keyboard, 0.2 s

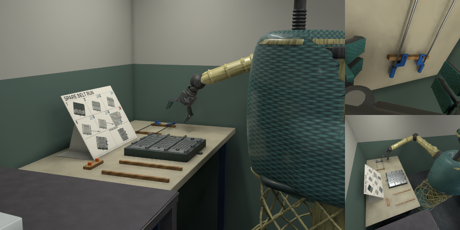R 23 415 2242, -50 83 24, -79 -55 28, 112. Base. Camera 1348, 0 18 98, 100 0 0

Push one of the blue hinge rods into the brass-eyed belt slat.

> d12 f7 w44 k2 l1
